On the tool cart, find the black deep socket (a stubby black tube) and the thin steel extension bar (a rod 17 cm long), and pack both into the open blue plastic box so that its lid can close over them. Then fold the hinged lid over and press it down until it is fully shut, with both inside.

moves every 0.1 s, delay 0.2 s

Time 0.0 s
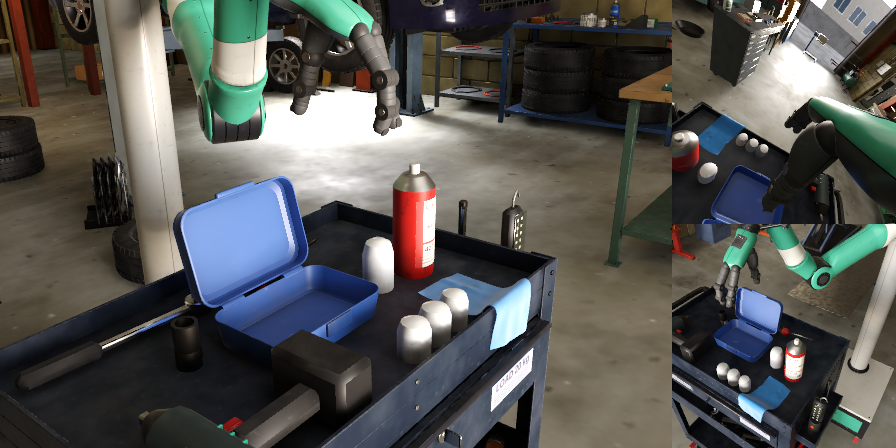C522 R504545463500600500577500436119t521486652i530630654m506630655

hold
Ri499500500m500498500
Ri497500500m500476498
Ri494500500m501446482
Ri493500499m502434454
Rm502452449
Rm502480464
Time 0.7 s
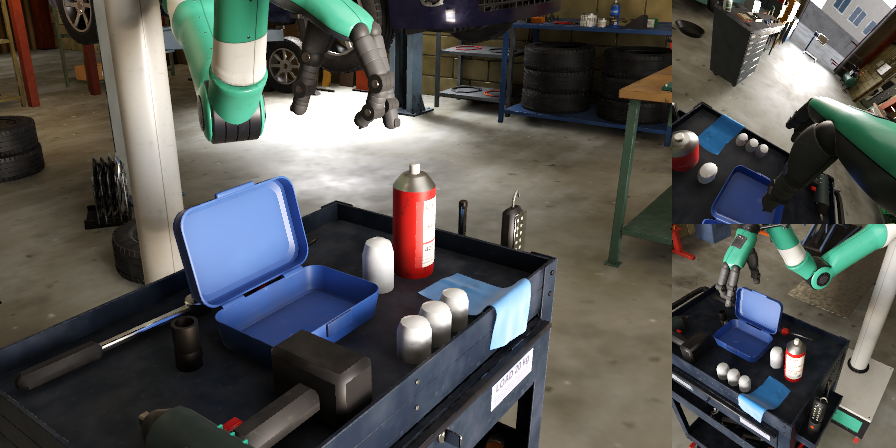C522 R504545463500600500577500436102t521486652i525629653m506588644

Rm501495485
Rm500498492
Rt500502501i500501500m500499494
R503503506498499500500m500500496
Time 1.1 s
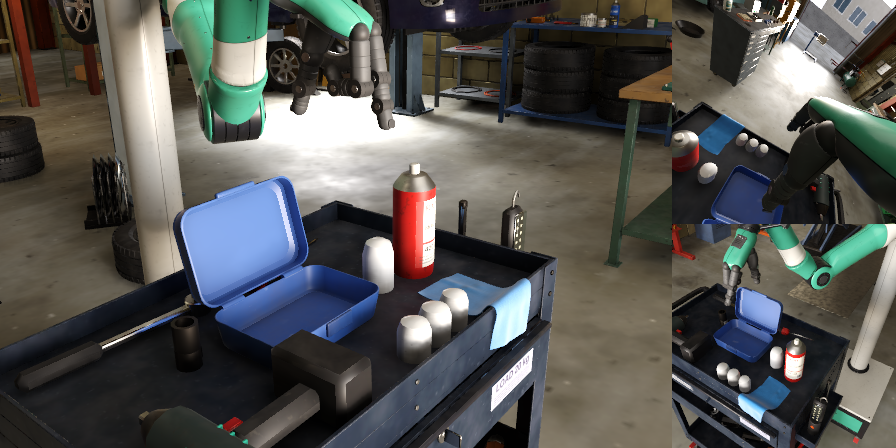C522 R504545463500600500577500436083t521486652i522625654m508555598

R509507515495498500500t500501500i499499500
R515513525491497501500t500505501i499496501
R520518534488496501500t500503501
R523520539486495501500t500513503i500487503m500500498
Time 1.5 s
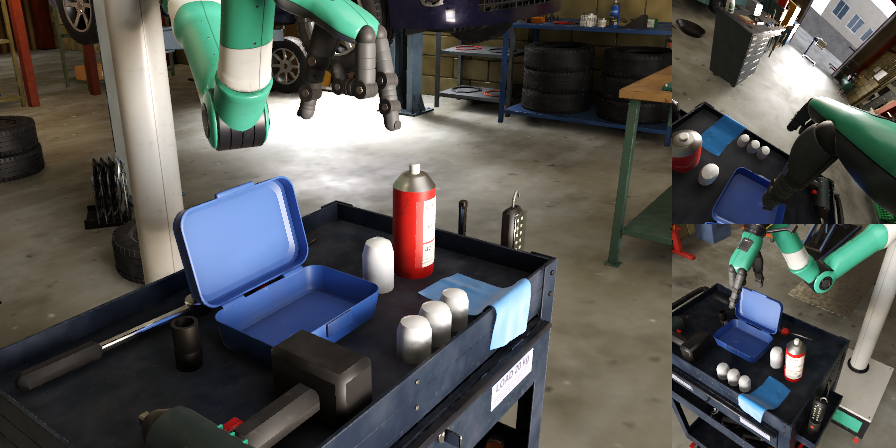C522 R506547465500600496578498437081t521488652i522626654m508554593

R523521541486494501500t500504500i500498500m500500499
R523521541487494502500t500507499i500495499m500500501
R523520541489495504500t500506498i500495498m500500501
R523519542490495506500t499509499i500492499
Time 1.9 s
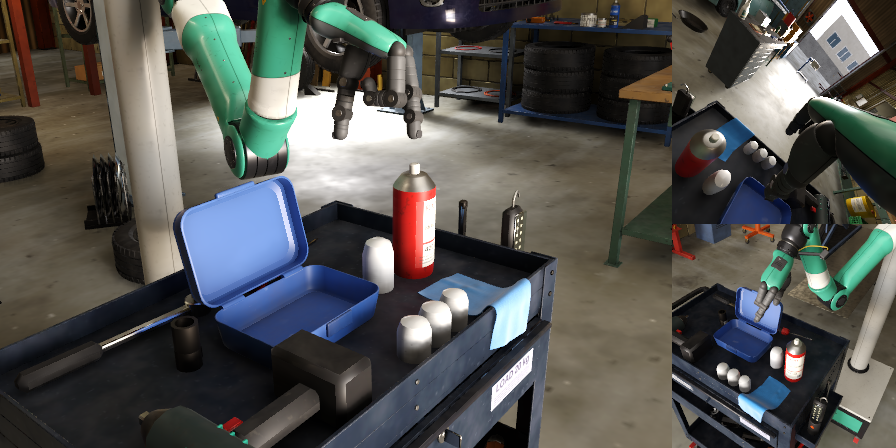C522 R517556483499596473583485446068t522498654i521617656m508554592

R523517543491495507500t500508500
R523517543493496508500t500513501i501489501m500500498
R523517542494497509500t500503500i500497500m501500500
R525519539494497510500t500505500i500494500m500500501
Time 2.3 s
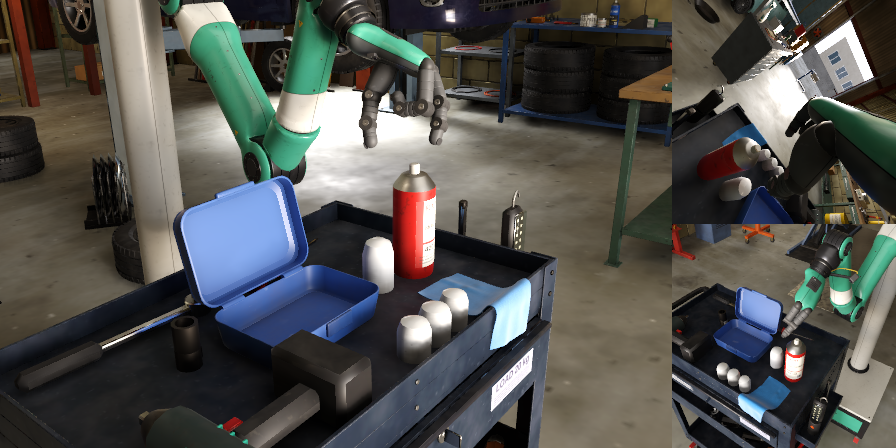C522 R527564501493591458588485454054t521507653i521609655m508554593

R527522536494496509500t500507500i500492500m500500501
R528527532494496508500t500511500i500489500
R529530528494496507500t500510500i500490500
R530532523494496506500t500508500
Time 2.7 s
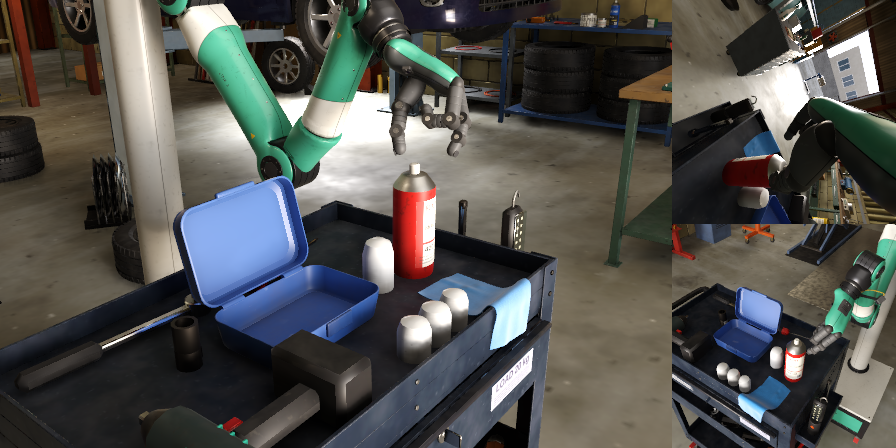C522 R539573517483585449591494460040t521516653i522599655m509554593

R529532520493496504500t500502500i500495500
R524528517494497503500t500502500
R518521512496497502500t500503499i501494499m500500499
R511512506498498501500t501511498i502488498m500500496
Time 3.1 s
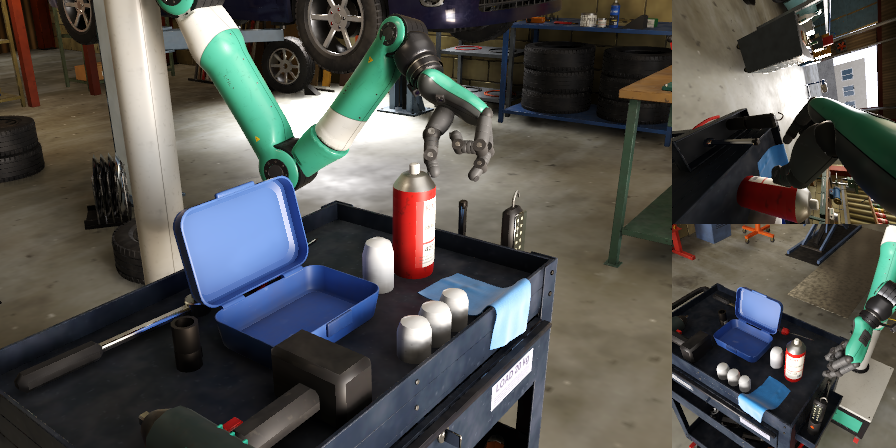C522 R552587526478577440594499465028t521524653i522591655m509554593

R504504503t500501500i500499500m500500501
Ri499504501m500500502
Rm500500502
Rt500499500i500501500
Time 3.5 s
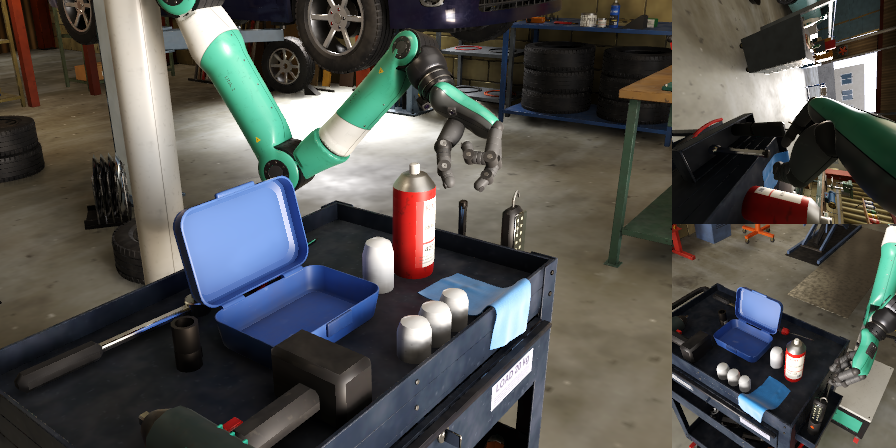C522 R556591529478575438594500467019t522530653i523584654m509554592

R500505499t500502500i500497500
R500513499t500501500i500498500
R500520499t500501500
R499524500t500506499i501494499m500500499
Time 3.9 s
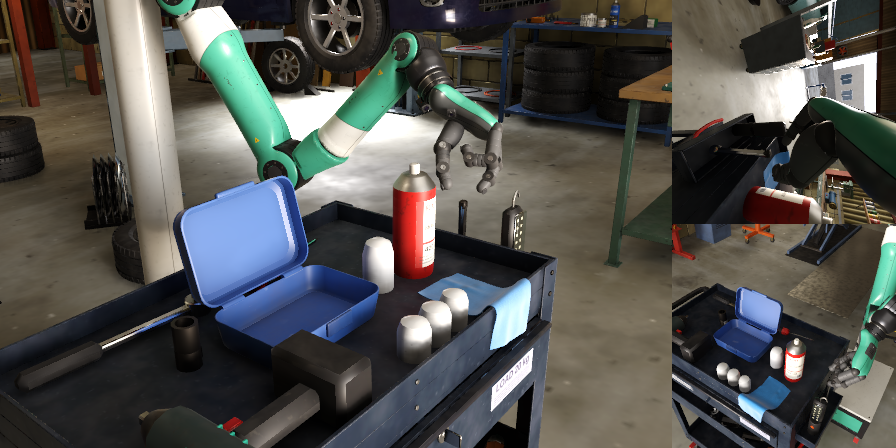C522 R556593528479575438594500467022t521528653i522587655m509554593

R499523499t500503500i501496500m500500501
R499519499t500504500i501496500
R500512500t500503500i500499500m500500501
Rt500501500i500498500
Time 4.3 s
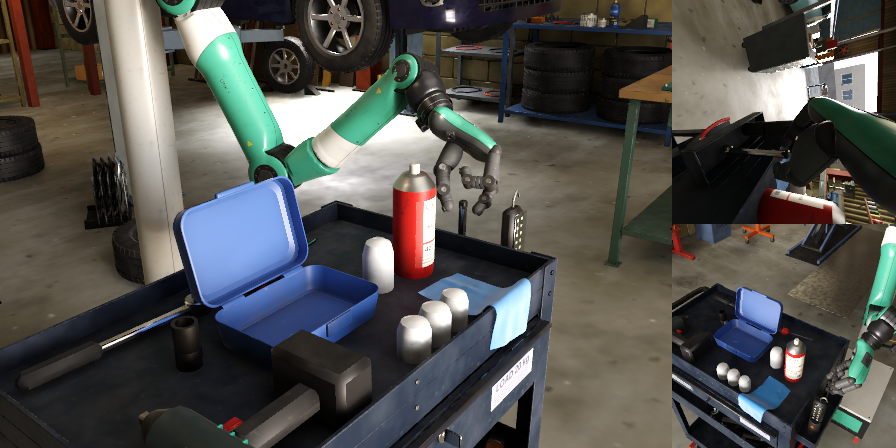C522 R555603528478575438594500467016t522531653i523582655m509554593

Rt500507499i501491498m500500497
Rt500501500i500499500m500500499
Rt500503501i500497501
Rt500502501i500499501m500500501
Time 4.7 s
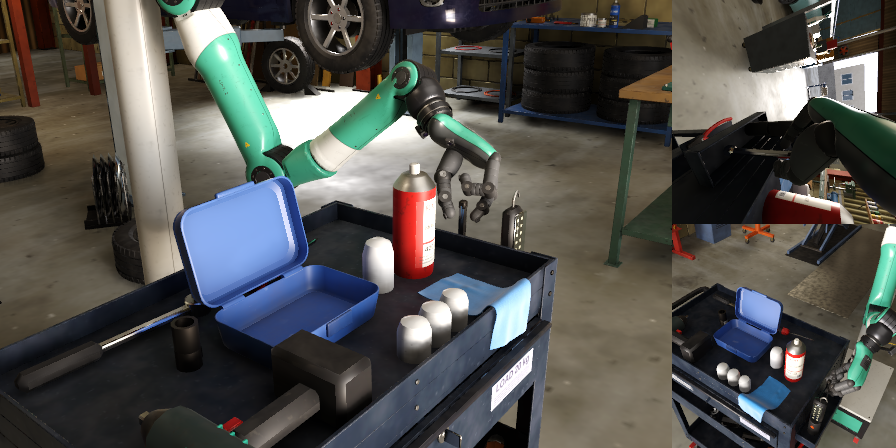C522 R556605528479575438594500467009t522536653i524577654m509554592

Rt500503500i500496500
Rt500505500i501494500
Rt499505500
Ri501495500
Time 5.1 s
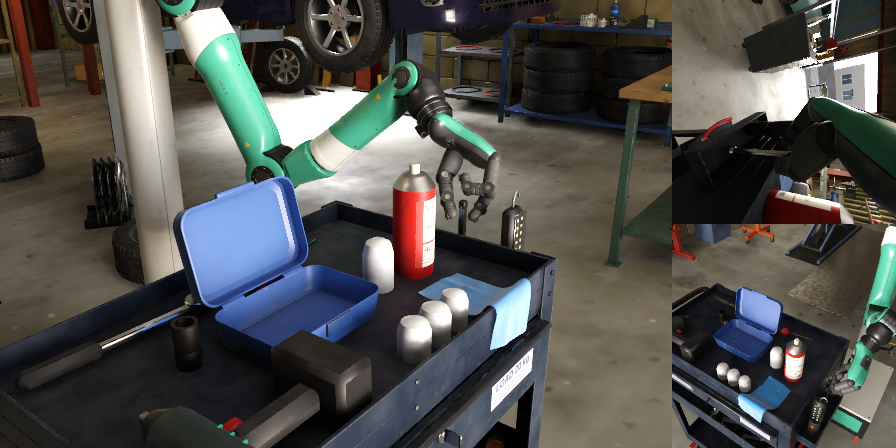C522 R556605528479575438594500467006t522538653i524575655m509554592

Rt500505500i500498500
Rt501507498i501492498m500500499
Rt502514495i503484494m500500496
Rt502520492i504478491
Rm500500496
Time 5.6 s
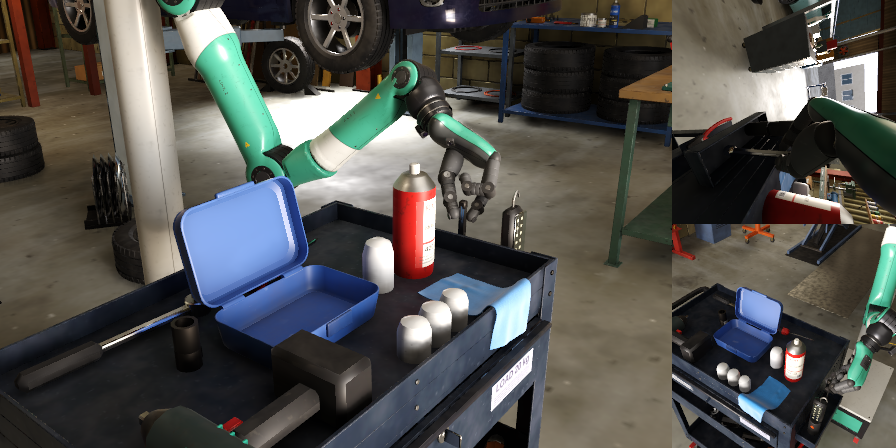C522 R556605528479575438594500467000t521542654i524572656m509554592

Rt502521493i503479492m500500496
Rm500500496
Rm500500496
hold
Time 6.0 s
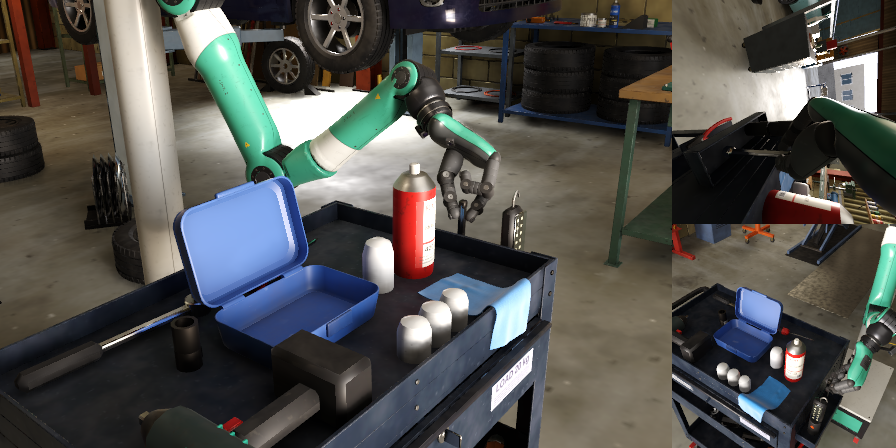C522 R556605528479575438594500467000t522543653i526570655m509554587

R500493500m500500496
R500481500
R500466500
R500455499t504520493m500501498
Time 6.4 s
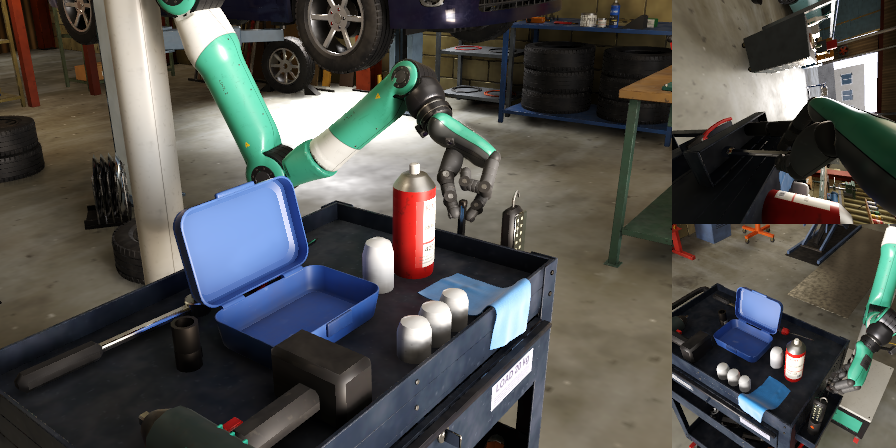C522 R556604528479575438594500467000t522543653i527570655m509554582

R501448497
R502447494500501501500
R503448489500502501500
R505449485500503500500
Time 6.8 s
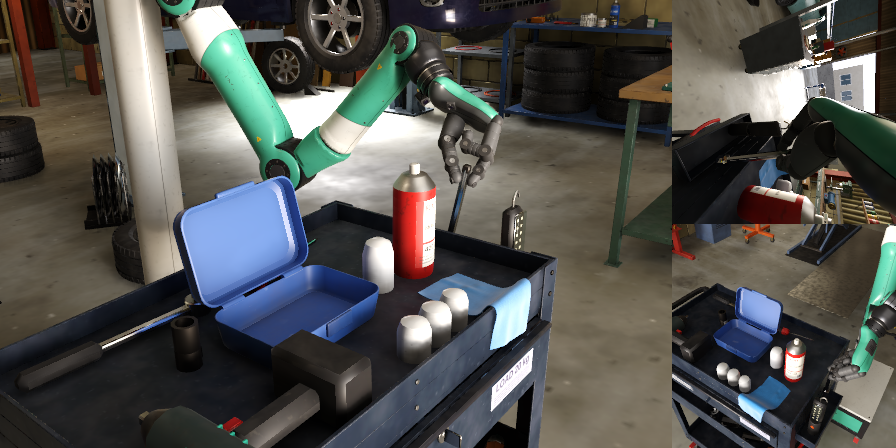C522 R556586528479575438594499467000t521543653i527570655m509555579

R505451481500504500500t505520493m500501499
R503453477500504500500
R500455472500504500500
R496459468500505500500
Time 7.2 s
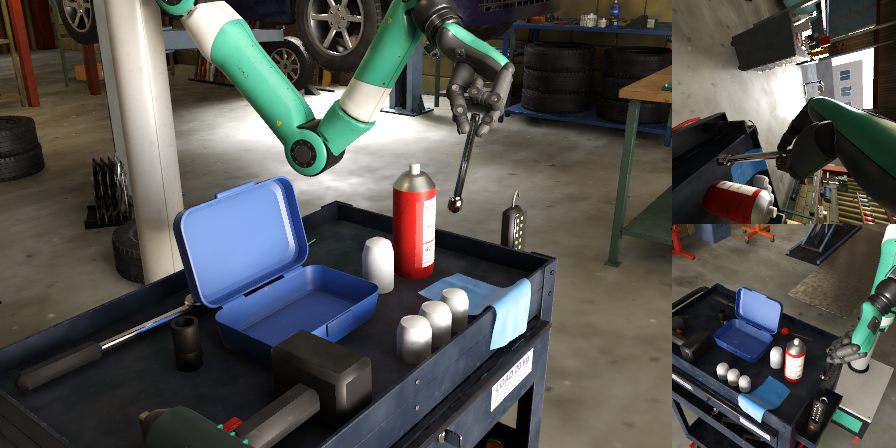C522 R557564521476575439593500463000t521543653i527570655m509556579

R490468462500507500500
R484477458499508500500
R477487457499508500500
R472495458499508500500t506521493
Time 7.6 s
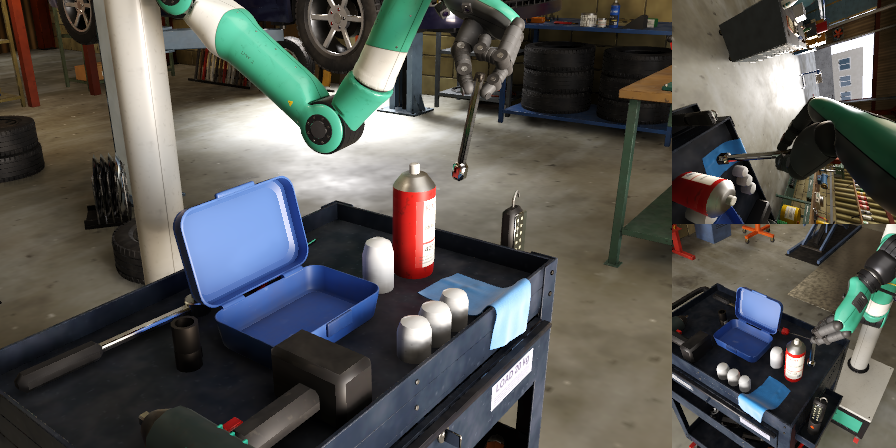C522 R554546507471576442590500455000t522543653i527570655m509556578

R468504461500507500500
R464512467500506500500
R460518474499506500500
R459521480499505500500
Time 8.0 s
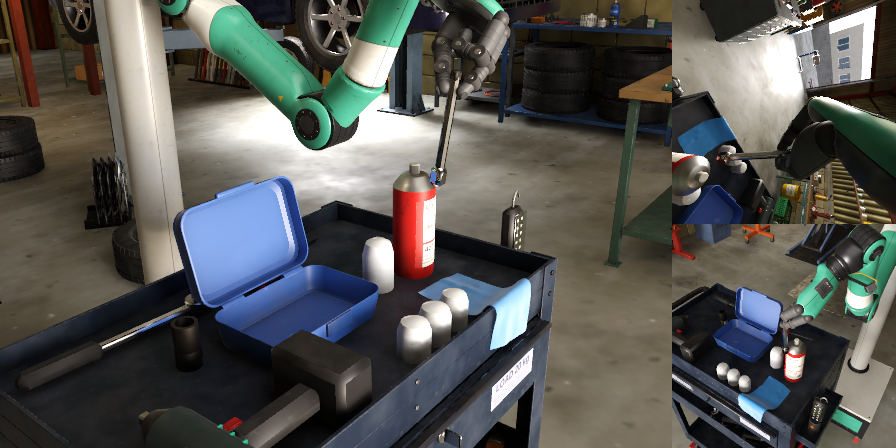C522 R542544489464576446583500445000t523543653i527570655m509556578

R458524484500504500500
R458526486500504500500
R458527488500504501500
R459526490500504501500
